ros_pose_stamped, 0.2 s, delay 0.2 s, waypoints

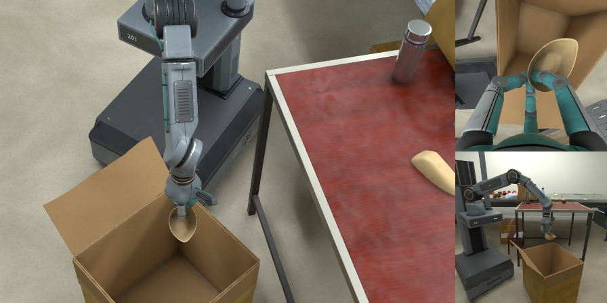R 559 369 595, -1 0 -100, 83 -56 0, 0, tips 0 -8 146, 7 5 147, -6 2 145. Camera 1350 879 2090, -54 -27 -80, -50 86 5
pose: {position: {x: 0.5590, y: 0.3688, z: 0.5954}, orientation: {x: -0.883, y: -0.470, z: 0.002, w: 0.001}}
gripper: {position: 0.0000}
thumb: {thumb_x: 0.0000, thumb_y: -0.0078, thumb_z: 0.1459}
index: {index_x: 0.0068, index_y: 0.0048, index_z: 0.1468}
middle: {middle_x: -0.0064, middle_y: 0.0025, middle_z: 0.1454}

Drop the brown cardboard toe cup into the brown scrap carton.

pose: {position: {x: 0.5814, y: 0.3576, z: 0.5276}, orientation: {x: -0.914, y: -0.407, z: -0.001, w: 0.002}}
thumb: {thumb_x: 0.0000, thumb_y: -0.0005, thumb_z: 0.1423}
index: {index_x: -0.0040, index_y: -0.0027, index_z: 0.1398}
middle: {middle_x: 0.0029, middle_y: -0.0024, middle_z: 0.1395}
